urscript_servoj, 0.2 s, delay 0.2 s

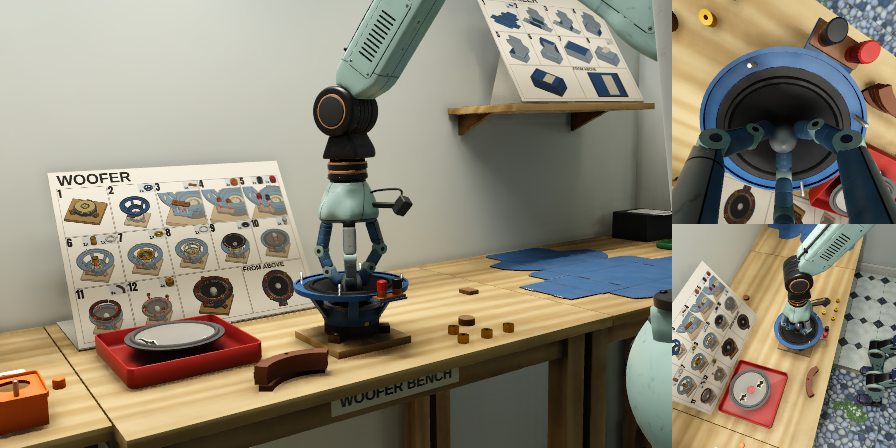R joints -17 34 101 -4 37 -64, 472 145 97, 0 0 -100, 11 99 0, 25, tips 0 -22 146, 17 10 146, -18 10 146. Torso joints 280. Base. Camera -349 746 321, 81 -57 -14, -58 -82 -3
servoj([-0.2884, 0.6003, 1.7623, -0.0686, 0.6524, -1.1233])
rq_move(209)
set_thumb([0.000, -0.022, 0.146])
set_index([0.017, 0.010, 0.146])
set_middle([-0.018, 0.010, 0.146])
set_torso([0.280])
set_base([0.000, 0.000, 0.0000])

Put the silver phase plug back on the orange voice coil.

servoj([-0.2868, 0.6051, 1.7665, -0.0692, 0.6392, -0.8322])
rq_move(235)
set_thumb([0.000, -0.012, 0.142])
set_index([0.006, 0.003, 0.140])
set_middle([-0.006, 0.003, 0.140])
